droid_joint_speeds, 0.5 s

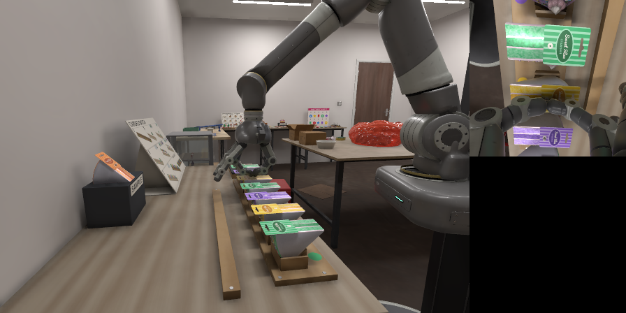R joints 1 16 -5 114 -13 58 -41, 534 -43 868, 1 0 -100, 95 31 2, 0, tips 0 -13 158, 30 114 165, 0 8 160, -30 113 166. Torso joints 619. Base. Camera 453 682 1071, 18 -96 -19, -98 -18 -1

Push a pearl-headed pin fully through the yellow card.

[0.00, 0.00, 0.00, 0.00, 0.00, 0.00, 0.00, 1.00, 0.000, 0.000, 0.000, 0.000, -0.002, 0.001, 0.000, 0.004, 0.002, 0.000, 0.000, 0.000, 0.000, 0.000, 0.000, 0.000]
